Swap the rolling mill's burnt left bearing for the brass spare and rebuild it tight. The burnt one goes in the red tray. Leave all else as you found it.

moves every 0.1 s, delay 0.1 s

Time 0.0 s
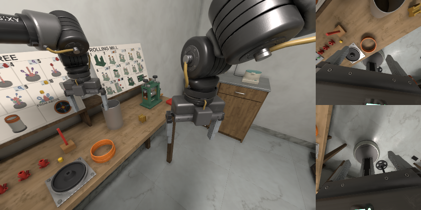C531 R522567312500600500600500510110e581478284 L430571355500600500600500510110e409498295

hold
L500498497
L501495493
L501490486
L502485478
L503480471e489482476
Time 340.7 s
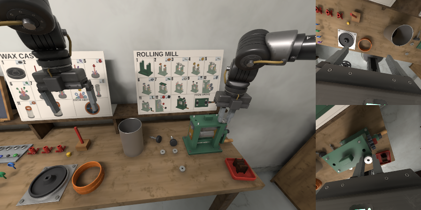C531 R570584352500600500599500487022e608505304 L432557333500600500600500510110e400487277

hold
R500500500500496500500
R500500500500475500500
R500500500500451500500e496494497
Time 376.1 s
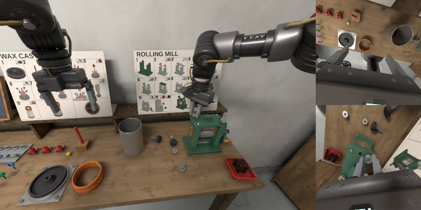C531 R541584363500600500440500580021e582505315 L432557333500600500600500510110e400487277

R500500500500567500500e500501500
R500500500500567500500e499499499
R500500500500567500500
R500500500500568500500e499499500
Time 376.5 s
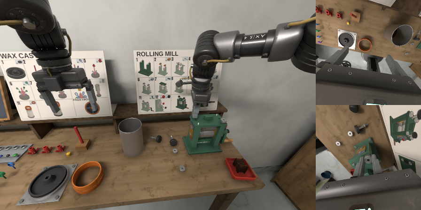C531 R541583362500600500526500597021e582504315 L432557333500600500600500510110e400487277

R500500500500567500500e499499500
R500500500500567500500e498497499
R500500500500567500500
R500500500500553500500e501504503
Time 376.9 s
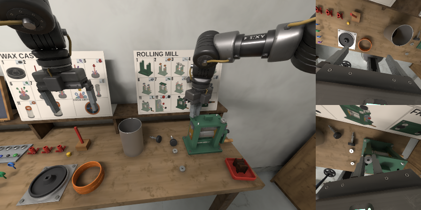C531 R541584362500600500592500540021e583505315 L432557333500600500600500510110e400487277

R500500500500530500500
R500500500500510500500
hold
hold
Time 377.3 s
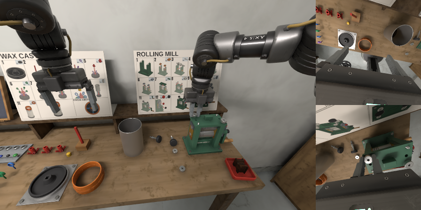C531 R541584362500600500600500504021e583506316 L432557333500600500600500510110e400487277

R500500500500500500513
hold
hold
hold
R500500500500496500500
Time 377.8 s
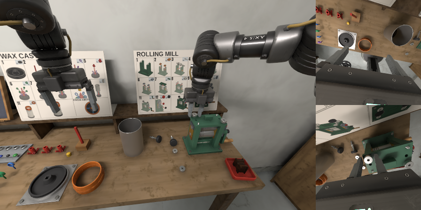C531 R541584362500600500600500503034e583506316 L432557333500600500600500510110e400487277

R500500500500475500500
R500500500500451500500
R500499500500436500500e494488492
R500499500500433500500
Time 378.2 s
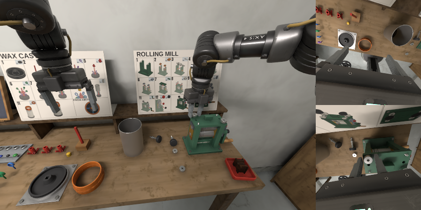C531 R541584362500600500594500533034e583505316 L432557333500600500600500510110e400487277

R500499500500433500500e496493495
R500500500500434500500
R500500500500433500500e500499500
R500500500500433500500
